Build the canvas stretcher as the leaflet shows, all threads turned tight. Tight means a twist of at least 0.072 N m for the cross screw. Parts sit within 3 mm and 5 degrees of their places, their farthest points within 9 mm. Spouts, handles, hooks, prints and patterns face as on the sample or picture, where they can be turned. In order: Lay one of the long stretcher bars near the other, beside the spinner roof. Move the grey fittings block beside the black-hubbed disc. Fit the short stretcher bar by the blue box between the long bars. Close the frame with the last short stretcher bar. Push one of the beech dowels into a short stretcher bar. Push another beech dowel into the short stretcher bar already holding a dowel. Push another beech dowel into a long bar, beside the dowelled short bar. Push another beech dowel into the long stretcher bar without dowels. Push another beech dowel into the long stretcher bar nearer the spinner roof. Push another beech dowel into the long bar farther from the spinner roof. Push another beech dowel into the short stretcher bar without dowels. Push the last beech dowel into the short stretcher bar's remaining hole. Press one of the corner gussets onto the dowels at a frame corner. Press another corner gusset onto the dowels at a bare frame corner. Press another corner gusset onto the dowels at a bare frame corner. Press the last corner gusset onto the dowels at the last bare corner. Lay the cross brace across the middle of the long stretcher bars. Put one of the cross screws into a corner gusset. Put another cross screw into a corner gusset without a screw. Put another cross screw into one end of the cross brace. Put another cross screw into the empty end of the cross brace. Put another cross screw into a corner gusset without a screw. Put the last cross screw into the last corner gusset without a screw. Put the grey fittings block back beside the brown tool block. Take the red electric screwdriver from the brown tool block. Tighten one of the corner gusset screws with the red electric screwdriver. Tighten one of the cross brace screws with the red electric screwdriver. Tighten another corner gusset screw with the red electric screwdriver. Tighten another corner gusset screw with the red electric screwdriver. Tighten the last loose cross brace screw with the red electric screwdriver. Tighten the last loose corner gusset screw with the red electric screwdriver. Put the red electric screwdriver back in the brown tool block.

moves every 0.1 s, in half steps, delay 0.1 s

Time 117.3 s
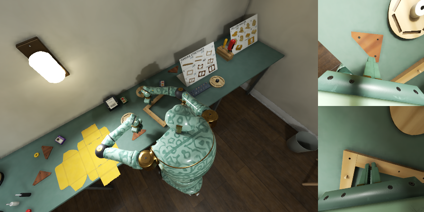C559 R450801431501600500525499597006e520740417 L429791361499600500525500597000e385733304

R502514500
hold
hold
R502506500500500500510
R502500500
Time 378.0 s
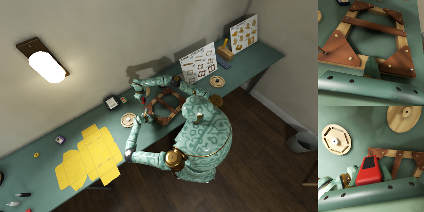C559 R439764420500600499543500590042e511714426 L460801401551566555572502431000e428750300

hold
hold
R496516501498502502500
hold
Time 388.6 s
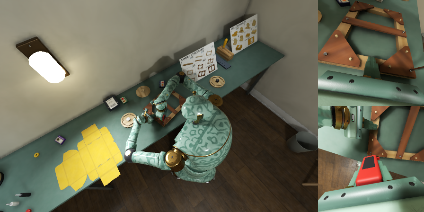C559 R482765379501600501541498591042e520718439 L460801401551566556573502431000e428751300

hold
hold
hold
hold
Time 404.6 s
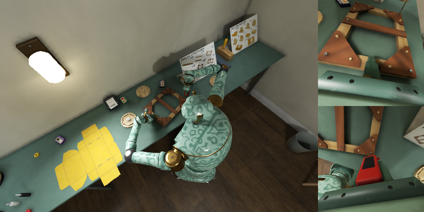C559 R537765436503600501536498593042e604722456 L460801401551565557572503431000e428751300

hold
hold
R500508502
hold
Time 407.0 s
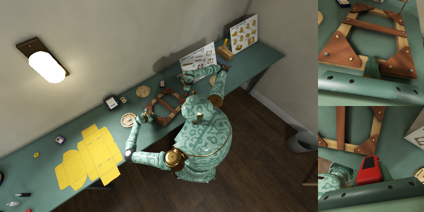C559 R537765436502600500533499595042e604722456 L460801402551564557572503431000e428751300

hold
R500496500
hold
hold
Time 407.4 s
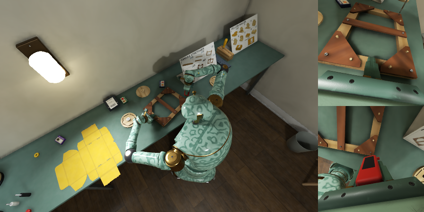C559 R537764436502600501533498595042e604722456 L460801402551564557572503431000e428751300

R500480500 L502502498
R498464502 L502498498
R491448516 L500492500
R485444527 L500482500
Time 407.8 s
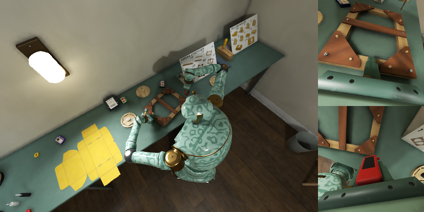C559 R537760436502600501533498595042e604721456 L460801402551565557572503431000e428751299

R483446531498500500500 L499470496496500503500
R487458527 L494462491491500508500
R491470518 L489464484482500515500
R494482511 L481472473476500523500
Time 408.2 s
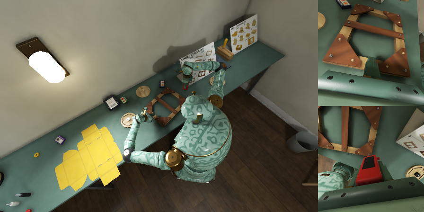C559 R533750443502600500533500595042e600718457 L459795401549569554573503431000e427746300

R497490507 L467470455472500525500
L454464437470500526500
L443458423472500525500
L438456416474500525500
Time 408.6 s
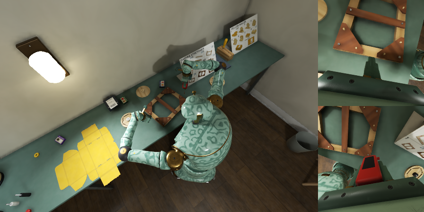C559 R533748444502600500533499595042e599717457 L451788391534585539572502431000e424732299

L441458419472502525500
L443462423470502526500
L446464426468500526500
L448464428470500526500
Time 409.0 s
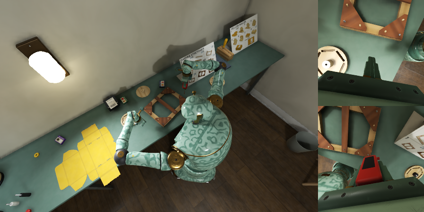C559 R533748444502600500533499595042e599717457 L438779375518596522572502431000e424718292

L452466436472500523500
L459472444475502521500
L472480460482502513500
L483488475489500508500e506472499
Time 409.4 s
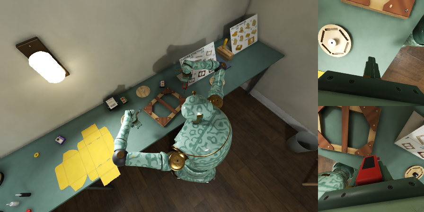C559 R533748444502600500533499595042e599717457 L429773362502600504572502430000e426707289

L492494489e506484501
L499496496498500502500e502494502
hold
hold
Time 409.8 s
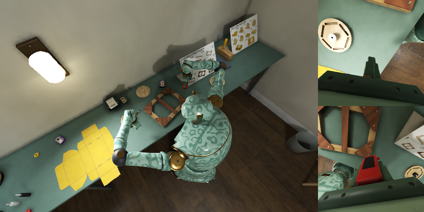C559 R533748444502600500533499595042e599717457 L427772360499600501572501430000e427704288

hold
B497494499
B491485497
B485474494
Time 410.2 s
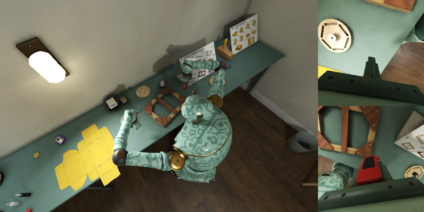C559 R534748444502600500533499594042e600717458 L428772361499600501572501430000e428704289

B481467492
B479465492
B480466493
R499496496 B483472494
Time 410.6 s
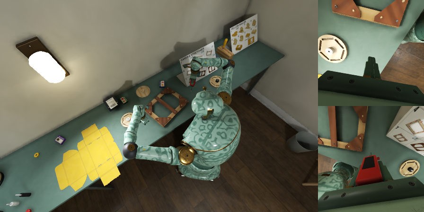C559 R552749451502600500535499594042e616717462 L445772370499600501570501429000e440704297

B489480496
B495491498
B499495499
L495502497 B499491498
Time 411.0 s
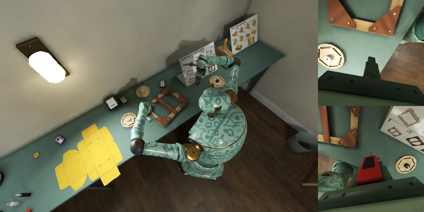C559 R561748454501600500536500593042e627717465 L453772374499600501569501428000e449704302

B499483497
B498475495
B497468493
B496462492
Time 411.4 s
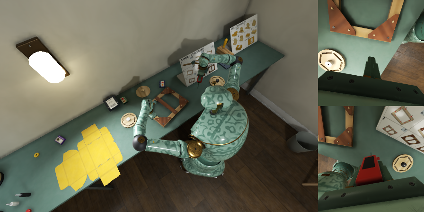C559 R567748460502600500537499593042e632717470 L458772381499600501569501427000e453704308

B496456491
B495451490
B495447490
B494444489
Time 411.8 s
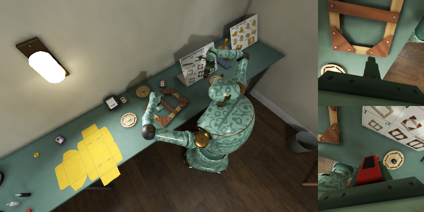C559 R584748474502600500539499592042e649717481 L473772398499600501567501425000e466704324

B494443488
B494441488
B494440488
B494441488
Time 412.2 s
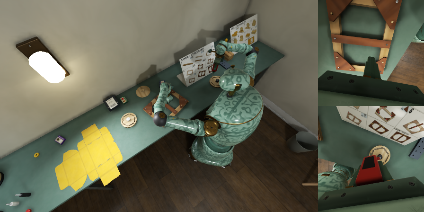C559 R606748491502600500542499591042e671717495 L493772419499600501564501423000e483704345

B494443488
B495446489
B495449490
B495454491
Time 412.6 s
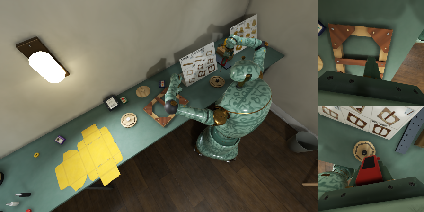C559 R629748507502600500545499589042e694717509 L513772438499600501561501421000e500704365

B496459491
B497464493
B497471494
B498477496
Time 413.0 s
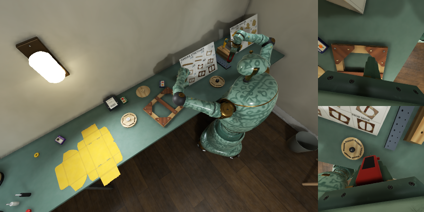C559 R644748517502600500547499588042e711717519 L527772452499600501560501420000e514704380

B499485497
B499493498
hold
hold
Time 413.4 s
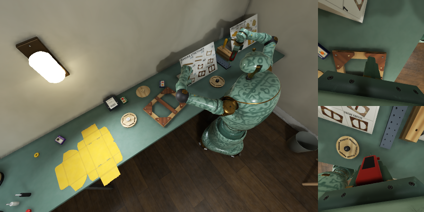C559 R650748521502600500548499588042e718717522 L532772456499600501559501419000e519704385

hold
hold
hold
hold
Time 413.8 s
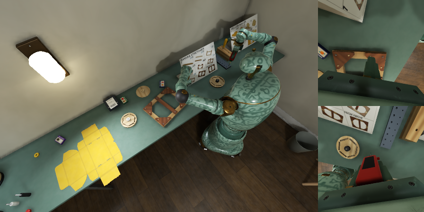C559 R650748521502600500548499588042e717717522 L532772456499600501559501419000e519704385

R508496521500506500500
R515496548500512500500
R522496577500518500500
R525496595500522500500
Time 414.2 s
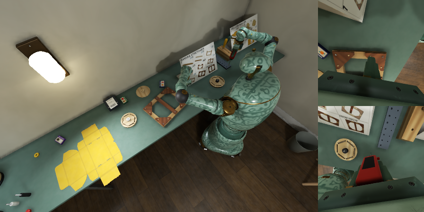C559 R652748527502600499553500585042e719717522 L532772456499600501559501419000e519704385

R529494606502526500500
R530494610502528500500
R531494612502528500500
R530496610502528500500
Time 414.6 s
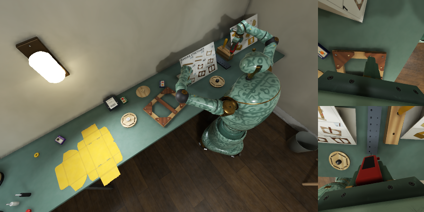C559 R658748549502600498568500573042e719718521 L532772456499600501559501419000e519704385

R530494610502526500500
R532494608502526500500
R528494599502524500500
R523496583504520499500
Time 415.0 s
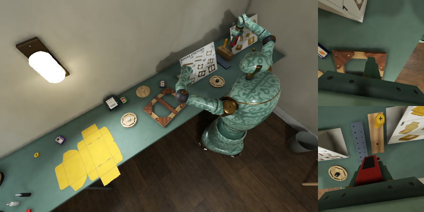C559 R664747572501600498581500559042e714715524 L532772456499600501559501419000e519704385

R514502554504514499500
R507508527
R501506508
R500500500500500500500
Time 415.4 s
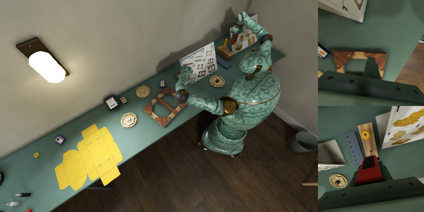C559 R667749582502600499585499552042e708714526 L532772456499600501559501419000e519704385

hold
hold
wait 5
R502506498
R502518498
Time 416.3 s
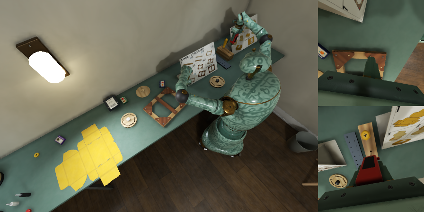C559 R667749582502600499585499552042e708714526 L532772456499600501559501419000e519704385

R502524500
R502524500
R502524498
R500528498
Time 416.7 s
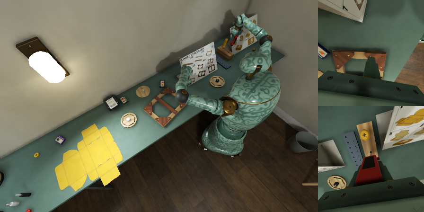C559 R667754582502600499585499552042e709717526 L532772456499600501559501419000e519704385

R500540498
R502552498
R502548498
R502538498
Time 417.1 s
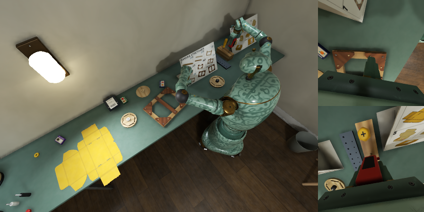C559 R667763582502600499585499552042e710721526 L532772456499600501559501419000e519704385

R502524498
R502516498
hold
hold
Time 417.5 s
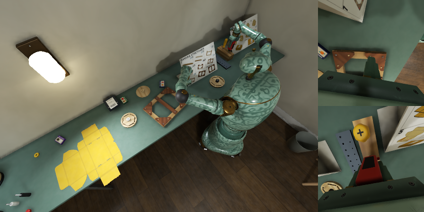C559 R667770582501600499585499552042e711724526 L532772456499600501559501419000e519704385

hold
R500498498500500500524
hold
hold
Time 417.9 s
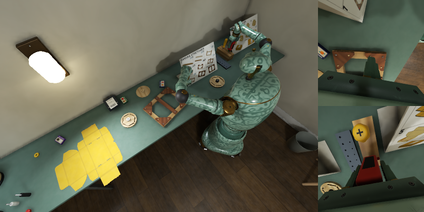C559 R667770582501600500585499552065e712724526 L532772456499600501559501419000e519704385

hold
hold
hold
R502476498 L500498498500500500540
R502450498 L500498500500500500540
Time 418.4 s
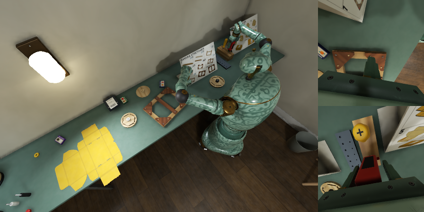C559 R667770582501600499585499552066e711724526 L532772456499600501559501419000e519704385

R500422498 L500498498500500500540
R499406494 L502500498500500500526
R497410472
R496426446
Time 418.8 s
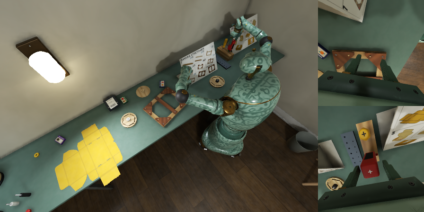C559 R667756582501600499585499552066e710718526 L532772456499600501559501419059e519704385

R495450430
R495470428
R496484444e526494485 L500498500
R498492464e515492491
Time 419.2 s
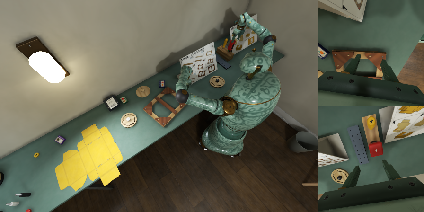C559 R666744569501600500585499552066e715715523 L532772456499600501559501419059e519704385

R499496482e507494495
hold
hold
hold
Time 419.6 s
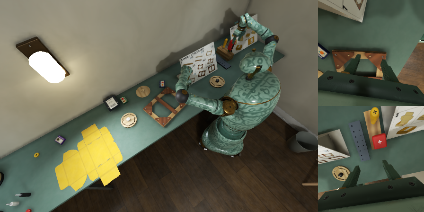C559 R665743565501600500585499552066e717714522 L532772456499600501559501419059e519704385

hold
hold
hold
hold
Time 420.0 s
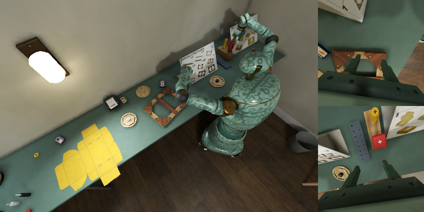C559 R665743565501600499585499552066e717714522 L532772456499600501559501419059e519704385

hold
hold
hold
hold
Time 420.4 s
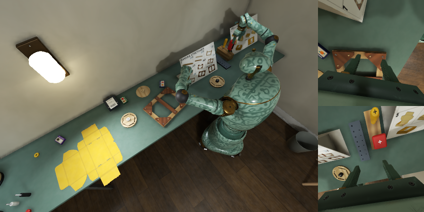C559 R665743565501600499585499552066e717714522 L532772456499600501559501419059e519704385

done
